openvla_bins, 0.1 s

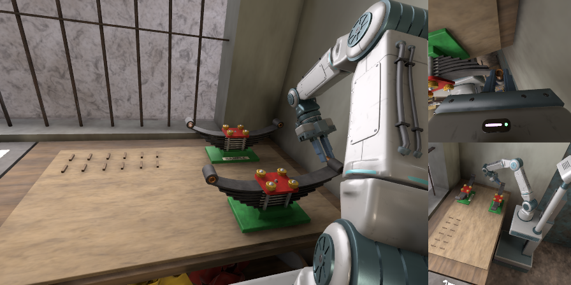R 362 48 655, 27 93 -25, 96 -24 15, 17. Base. Camera 462, 11 -89 -44

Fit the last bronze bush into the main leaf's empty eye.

128 128 128 127 128 128 18 128 128 128
